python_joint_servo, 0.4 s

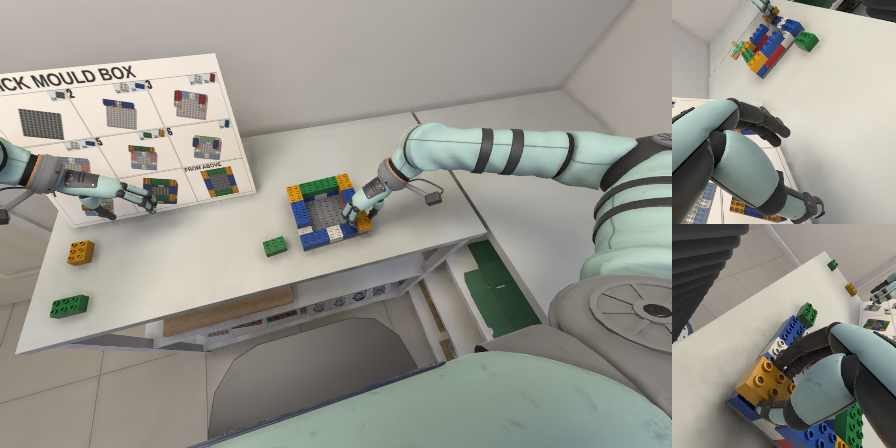R joints 57 73 -63 118 117 -58 -31, 389 -169 54, 0 0 -100, -6 100 0, 26, tips 13 20 104, 21 58 105, 6 59 105. L joints 60 73 -57 85 144 -79 -51, 503 300 86, 0 0 -100, -4 100 0, 62, tips 13 -2 104, 20 -77 105, 6 -77 105. Torso joints 224. Base. Head -15 53. Camera 140 -20 529, 46 -16 -87, -26 -96 4
right.servo_j([0.995, 1.266, -1.105, 2.067, 2.040, -1.008, -0.545])
right.gripper.move(0.026)
right.move_thumb(0.013, 0.020, 0.104)
right.move_index(0.021, 0.058, 0.105)
right.move_middle(0.006, 0.059, 0.105)
left.servo_j([1.040, 1.280, -0.987, 1.489, 2.506, -1.382, -0.897])
left.gripper.move(0.062)
left.move_thumb(0.013, -0.002, 0.104)
left.move_index(0.020, -0.077, 0.105)
left.move_middle(0.006, -0.077, 0.105)
torso.move(0.224)
base.move(0.000, 0.000, 0.000)
head.move(-0.270, 0.919)

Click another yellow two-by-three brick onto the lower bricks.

right.servo_j([0.998, 1.254, -1.107, 2.043, 2.045, -1.008, -0.538])
right.gripper.move(0.011)
right.move_thumb(0.016, 0.050, 0.093)
right.move_index(0.018, 0.042, 0.100)
right.move_middle(0.005, 0.045, 0.100)
left.servo_j([1.040, 1.279, -0.987, 1.487, 2.506, -1.383, -0.898])
left.move_thumb(0.012, -0.002, 0.104)
